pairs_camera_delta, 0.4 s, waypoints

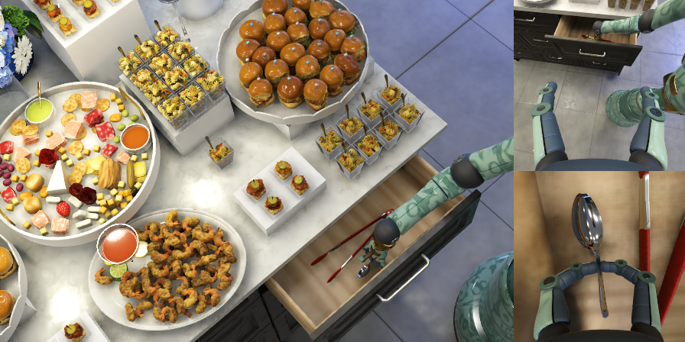R 313 246 2022, -9 54 84, -64 -68 36, 0, tips 0 -6 84, 0 5 85. L 629 263 1466, -49 -11 86, 69 -66 30, 83, tips 0 50 96, 0 -49 97. Camera 1974, -13 -44 -89

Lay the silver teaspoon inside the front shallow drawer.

R: position x=+2 y=+8 z=+16 rotation rx=+0.0 ry=-0.1 rz=+0.1 grip=-1 thumb thumb_x=+0 thumb_y=+3 thumb_z=-1 index index_x=+0 index_y=-11 index_z=-10 | L: position x=+0 y=+0 z=+0
